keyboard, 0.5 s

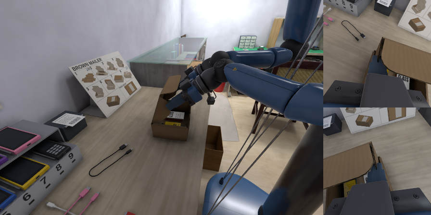R 66 291 686, -74 61 27, 37 4 93, 2. L 23 289 503, -79 61 8, 7 -5 100, 2. Base. Camera 1266, -2 51 86, 100 3 0

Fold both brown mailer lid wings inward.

R> d1 f7 i1 j4 x2 L> d1 f7 s1 i1 j5 x2
